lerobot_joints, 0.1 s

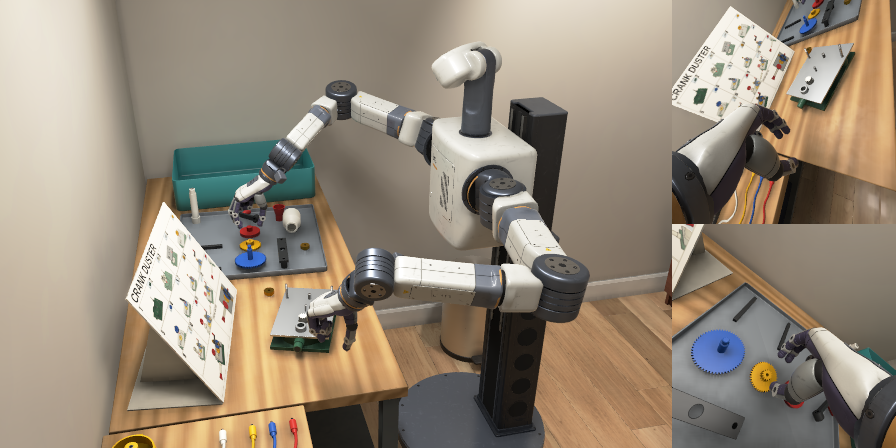R joints 106 52 -114 107 58 -58 72, 607 -240 84, 4 1 -100, 100 -7 4, 40, tips 15 19 124, 24 74 125, 6 75 125, -10 40 66, -21 39 60. L joints 85 85 -78 99 113 -67 -39, 489 411 132, 0 0 -100, -64 77 0, 40, tips 15 -20 124, 23 -75 125, 6 -75 125, -10 -41 65, -22 -39 59. Torso joints 610. Base. Camera 677 1453 926, -16 -88 -45, -98 20 -2
{"right_j1.pos": 106.1, "right_j2.pos": 52.3, "right_j3.pos": -113.7, "right_j4.pos": 107.1, "right_j5.pos": 58.4, "right_j6.pos": -58.2, "right_j7.pos": 71.8, "right_grip.pos": 42, "right_thumb_x.pos": 14.9, "right_thumb_y.pos": 19.4, "right_thumb_z.pos": 124.5, "right_index_x.pos": 23.6, "right_index_y.pos": 74.5, "right_index_z.pos": 125.4, "right_middle_x.pos": 6.0, "right_middle_y.pos": 74.6, "right_middle_z.pos": 125.1, "right_ring_x.pos": -9.6, "right_ring_y.pos": 40.4, "right_ring_z.pos": 66.2, "right_little_x.pos": -21.1, "right_little_y.pos": 38.9, "right_little_z.pos": 59.7, "left_j1.pos": 84.5, "left_j2.pos": 84.8, "left_j3.pos": -77.9, "left_j4.pos": 99.3, "left_j5.pos": 113.3, "left_j6.pos": -66.6, "left_j7.pos": -39.5, "left_grip.pos": 42, "left_thumb_x.pos": 14.8, "left_thumb_y.pos": -19.6, "left_thumb_z.pos": 124.2, "left_index_x.pos": 23.4, "left_index_y.pos": -74.6, "left_index_z.pos": 125.1, "left_middle_x.pos": 6.1, "left_middle_y.pos": -74.6, "left_middle_z.pos": 125.4, "left_ring_x.pos": -10.2, "left_ring_y.pos": -40.7, "left_ring_z.pos": 65.5, "left_little_x.pos": -21.5, "left_little_y.pos": -38.7, "left_little_z.pos": 59.4, "t1.pos": 609.9, "forward.pos": 0.0, "left.pos": 0.0, "turn_left.pos": 0.0}

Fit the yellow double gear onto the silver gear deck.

{"right_j1.pos": 105.1, "right_j2.pos": 52.2, "right_j3.pos": -114.0, "right_j4.pos": 106.8, "right_j5.pos": 57.0, "right_j6.pos": -57.7, "right_j7.pos": 72.0, "right_grip.pos": 42, "right_thumb_x.pos": 14.8, "right_thumb_y.pos": 19.2, "right_thumb_z.pos": 124.4, "right_index_x.pos": 23.7, "right_index_y.pos": 74.4, "right_index_z.pos": 124.7, "right_middle_x.pos": 6.0, "right_middle_y.pos": 74.6, "right_middle_z.pos": 125.1, "right_ring_x.pos": -9.7, "right_ring_y.pos": 40.4, "right_ring_z.pos": 66.7, "right_little_x.pos": -20.5, "right_little_y.pos": 38.9, "right_little_z.pos": 59.6, "left_j1.pos": 84.5, "left_j2.pos": 84.9, "left_j3.pos": -77.9, "left_j4.pos": 99.4, "left_j5.pos": 113.3, "left_j6.pos": -66.6, "left_j7.pos": -39.4, "left_grip.pos": 42, "left_thumb_x.pos": 14.9, "left_thumb_y.pos": -19.4, "left_thumb_z.pos": 124.2, "left_index_x.pos": 23.4, "left_index_y.pos": -74.7, "left_index_z.pos": 125.1, "left_middle_x.pos": 6.1, "left_middle_y.pos": -74.7, "left_middle_z.pos": 125.4, "left_ring_x.pos": -10.3, "left_ring_y.pos": -40.7, "left_ring_z.pos": 65.3, "left_little_x.pos": -21.4, "left_little_y.pos": -38.9, "left_little_z.pos": 58.6, "t1.pos": 609.9, "forward.pos": 0.0, "left.pos": 0.0, "turn_left.pos": 0.0}
